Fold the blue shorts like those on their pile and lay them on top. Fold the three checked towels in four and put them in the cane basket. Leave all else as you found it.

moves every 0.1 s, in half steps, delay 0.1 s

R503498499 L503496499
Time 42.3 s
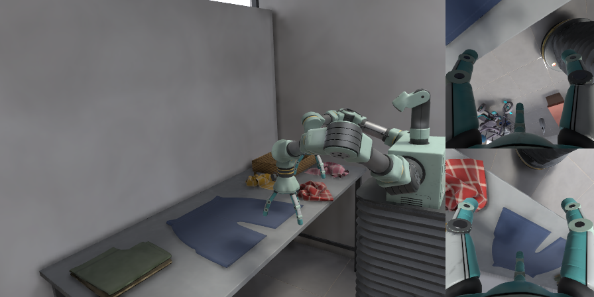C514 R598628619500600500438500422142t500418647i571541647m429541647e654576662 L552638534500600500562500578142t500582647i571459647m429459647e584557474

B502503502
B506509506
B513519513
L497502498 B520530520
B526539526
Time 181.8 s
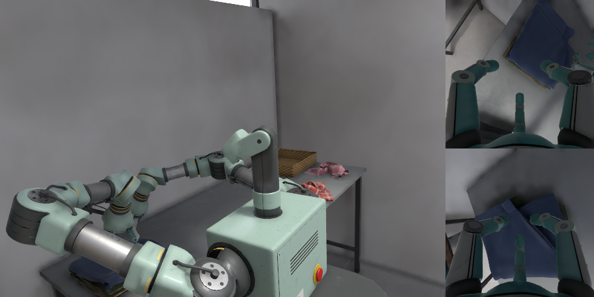C514 R399644548452585519587550498041t500472647i525514646m476514647e497586544 L407628483466590527458460581080t500548647i542476647m458476647e406565401

R590466492501492484500 L520496498496492488500
R586470490501492484500e549458519 L520496498496492488500
R582478490500492486500e546462517 L519496496496492488500
R576486491498494485500e541470514 L519498496496492488500
R574492492498492485500e537484516 L518498497495492490500
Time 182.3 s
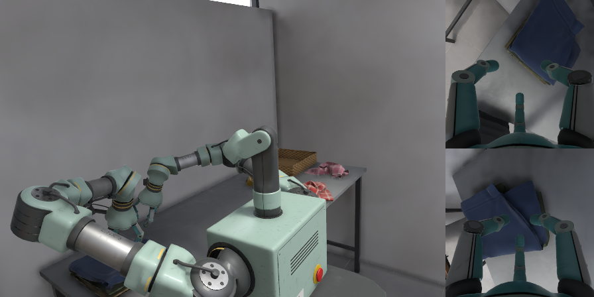C514 R416639547460590517591541502041t500472647i525514646m476514647e509578549 L410628483473594522450466580080t500548647i542476647m458476647e407565403

R569496491498492485500e535488515 L518498497495492490500
R556498493497492489500 L514498497495494492500
R535496493497496493500
hold
hold
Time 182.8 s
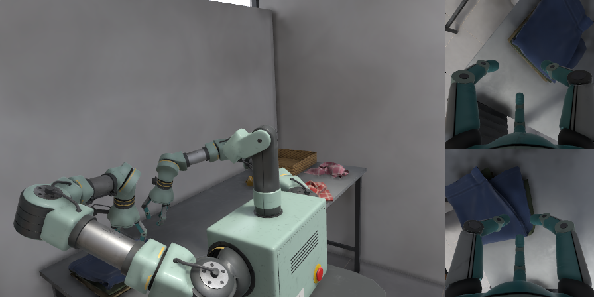C514 R426639546465593514594534506041t500472647i525514646m476514647e515575552 L413629482476595519446471579080t500548647i542476647m458476647e407565404

R501498498
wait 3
R501498498
R499498497
hold
hold
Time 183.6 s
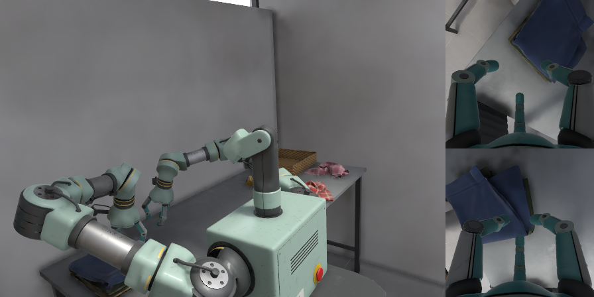C514 R425639546466593514594534505041t500472647i525514646m476514647e515576552 L413629482476595519446471579080t500548647i542476647m458476647e407565404

R501498498
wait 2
R522498495499496494500 L508498498498498496500
R544496494498494492500 L511498497495496492500
R562496492499492487500 L515496498494494491500
R569496491497492486500 L518496497494492491500
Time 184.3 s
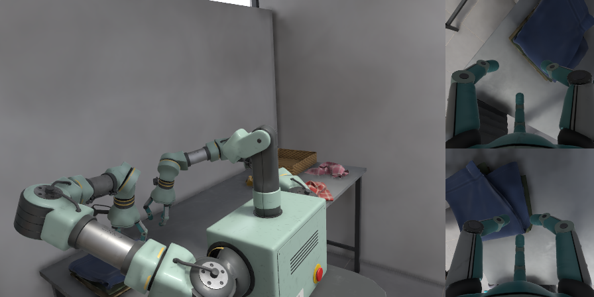C514 R430639545469594512595531508041t500472647i525514646m476514647e518575553 L414629482479596517443474578080t500548647i542476647m458476647e407565405

R567496490497490486500 L519496496494492491500
R567498490497490486500 L517498496494492491500
R566498489497490486500 L515498495495492490500
R566498489495490485500 L515498495495492490500
R566496489495490485500 L516498493495492490500
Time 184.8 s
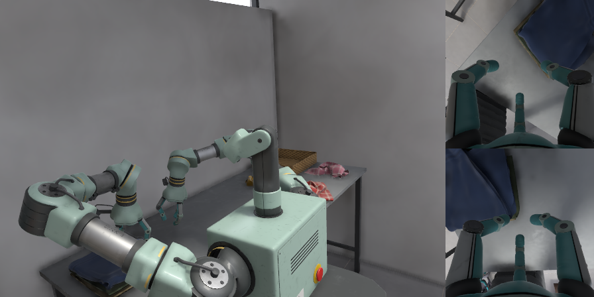C514 R444639543477597508597522514041t500472647i525514646m476514647e525573555 L417629482484598511438481576080t500548647i542476647m458476647e408565407

R566496489495492485500 L518498494494492491500
R564496488497492486500 L517498496494492491500
R564498488497492486500 L517496496494492491500
R564498488497490486500 L515496495495492490500
R564498488497490486500 L513498494496492491500
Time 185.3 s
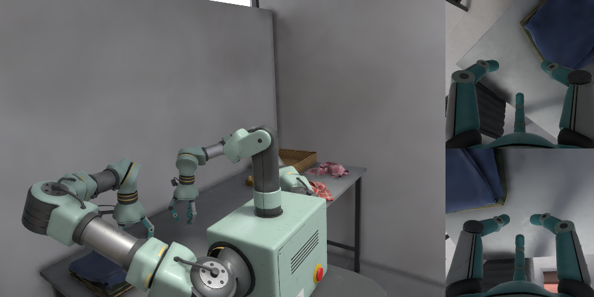C514 R457639541486599505597513519041t500472647i525514646m476514647e533571557 L420628481490599506432489573080t500548647i542476647m458476647e408565409

R560496488496490488500 L514498492496492491500
R555498487496492488500 L514498492495494492500
R550498489497492489500 L513498494495494492500
R546498491497494489500 L510498495495496492500
R541498490497494489500 L509498496497494493500
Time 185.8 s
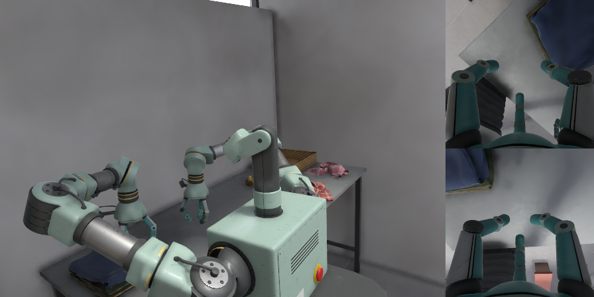C514 R468639539494600502597506525041t500472647i525514646m476514647e539570557 L423629480496600503429495570080t500548647i542476647m458476647e408565410

R536498492498494492500 L508498495496496495500
R531496491498496492500 L508498495498496496500
R528496494499496494500 L508498495498496496500
R523496493 L505498496498498496500
R518498494499498497500 L505498496
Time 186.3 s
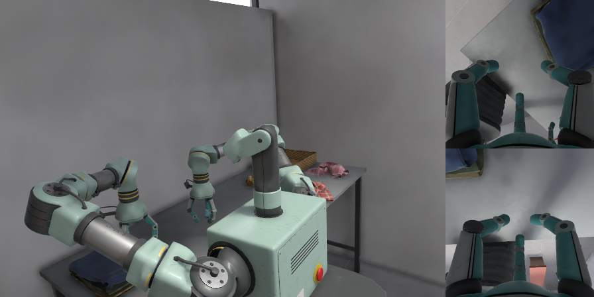C514 R474639538499600500596501528041t500472647i525514646m476514647e542570558 L424629480499600501427499568080t500548647i542476647m458476647e408566411

R510498495499498497500
hold
L502498497500498500500
hold
hold
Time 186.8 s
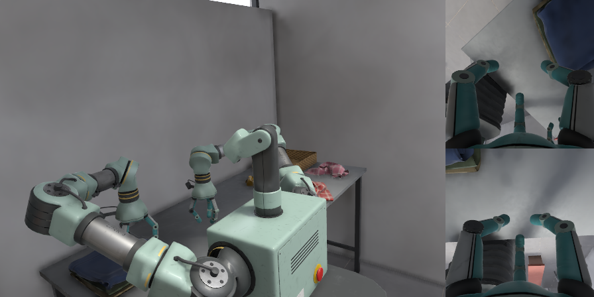C514 R476639538500600500596500529041t500472647i525514646m476514647e543570558 L425629479500600500426500568080t500548647i542476647m458476647e408566411

hold
hold
hold
R499496497 L499498497
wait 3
B500498500
B500493500
B500487500
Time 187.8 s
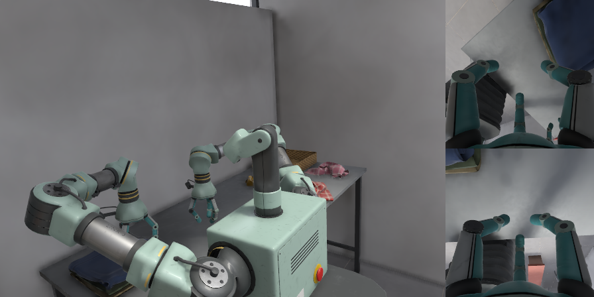C514 R476639538500600500596500528041t500472647i525514646m476514647e543570558 L425629480500600500426500567080t500548647i542476647m458476647e408566412

B500481499
B499476499
B499470499
B499465499
B499460499
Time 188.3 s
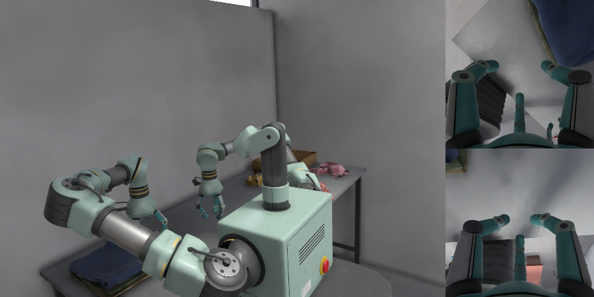C514 R484639548500600500596500528041t500472647i525514646m476514647e551570568 L433629490500600500426500568080t500548647i542476647m458476647e416566422

B499456499
B499451499
B499447498
B499443498
B499439498
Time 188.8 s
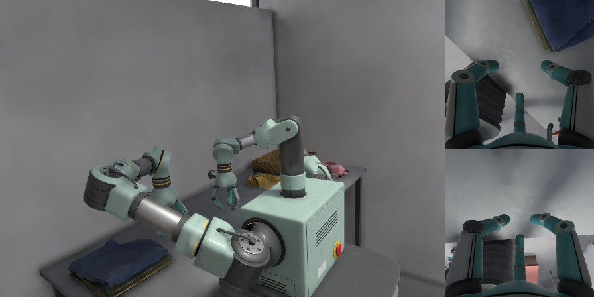C514 R500639568500600500596500528041t500472647i525514646m476514647e567570587 L449629510500600500427500568080t500548647i542476647m458476647e432566441

B499435499
B498432498
B498430498
B498428498
B499425498
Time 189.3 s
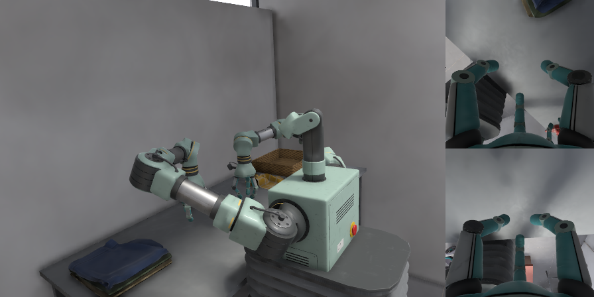C514 R522639594500600500596500527041t500472647i525514646m476514647e590570613 L471629536500600500427500568080t500548647i542476647m458476647e453566468

B499424498
L501498498 B498422498
B498422498
B498421497
B498422497
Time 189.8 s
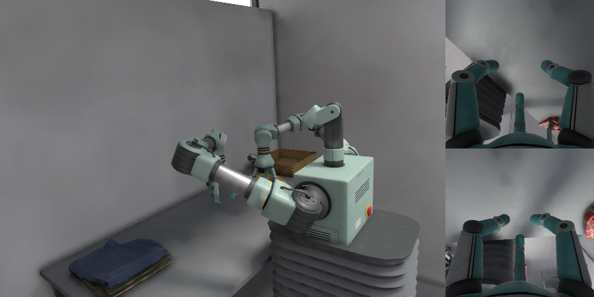C514 R548639624500600500596500526041t500472647i525514646m476514647e615570643 L496629567500600500428500569080t500548647i542476647m458476647e477566499

B498422498
B499422498
B499423498
B498425498
B498428498
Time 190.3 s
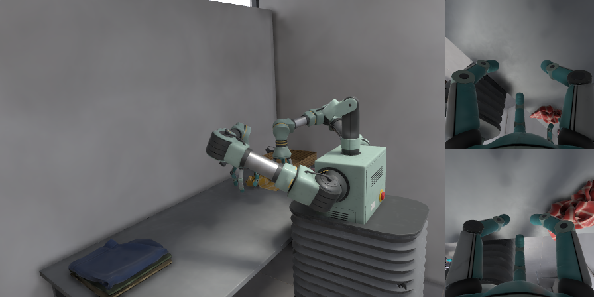C514 R573639654500600500597500526041t500472647i525514646m476514647e641570672 L521629597500600500428500569080t500548647i542476647m458476647e502566529

B498430498
B499433498
B499436498
B499439498
B498443499
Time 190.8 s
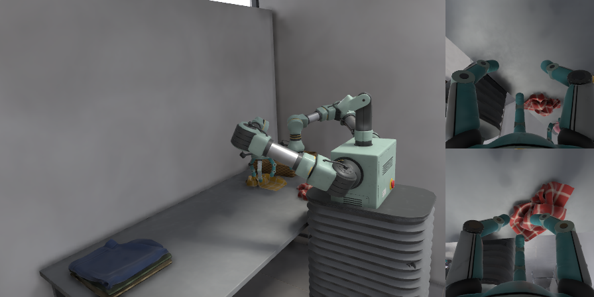C514 R595639680500600500597500525041t500472647i525514646m476514647e663570697 L542629623500600500429500570080t500548647i542476647m458476647e523566555

B499447499
B499452499
B499456498
B499461499
B499466499
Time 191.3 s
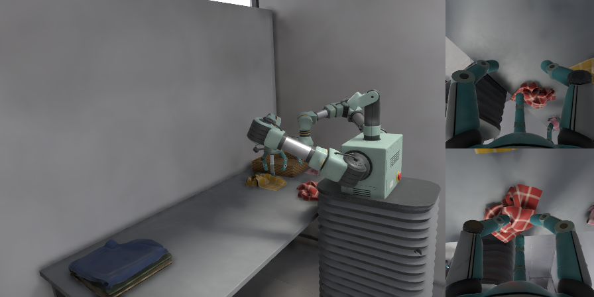C514 R611639698500600500597500525041t500472647i525514646m476514647e679570715 L558629641500600500429500570080t500548647i542476647m458476647e538566573

B500471499
B500476499
B500482500
B499487500
hold
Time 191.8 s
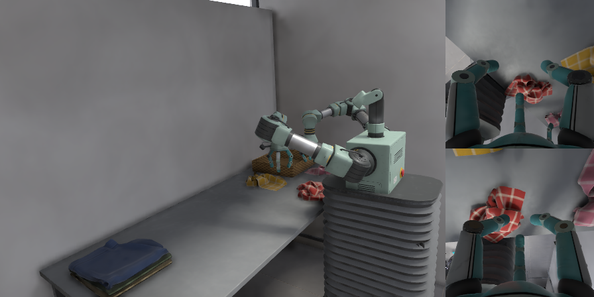C514 R619639706500600500597500524041t500472647i525514646m476514647e686570723 L566629650500600500429500570080t500548647i542476647m458476647e546566582

hold
hold
hold
hold
hold
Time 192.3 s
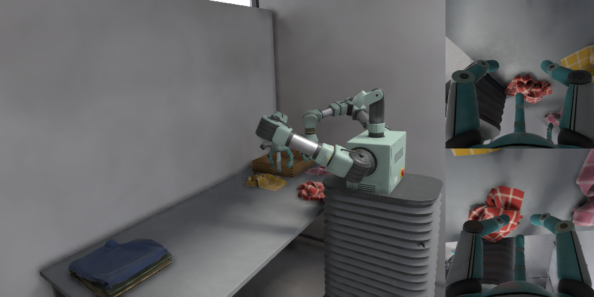C514 R619639706500600500597500524041t500472647i525514646m476514647e687570723 L566629650500600500429500570080t500548647i542476647m458476647e546566582

hold
hold
hold
R497506498t500503500i497498501m503498500
R494518501t500504499i496497499m505497498
R491534504t500514495i484490493m517490492
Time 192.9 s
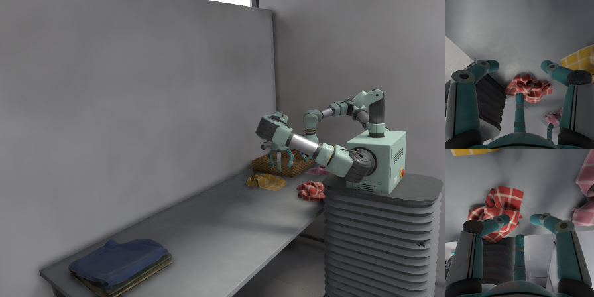C514 R619639706500600500597500524038t500473647i524514647m477514647e686570724 L566629650500600500429500570080t500548647i542476647m458476647e546566582

R487546506t500503499i495497498m504497498
R482556506t500509497i489494495m510494496
R482562506t500493503i507505504m492505505
R483562504
R486560503
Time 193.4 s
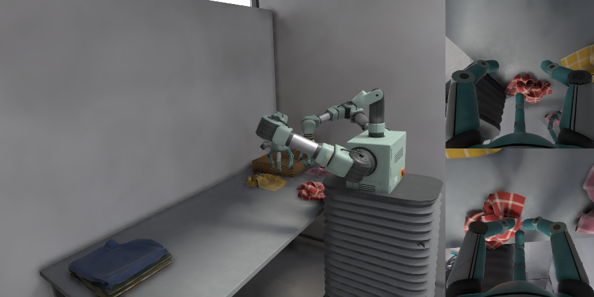C514 R616650708500600500597500524022t500479645i516509644m484509645e682576726 L566629650500600500429500570080t500548647i542476647m458476647e546566582

R488558500502498501500t500498501m496502501
R490554496
R493550493i501500500
R495546492
R498544492500500500500
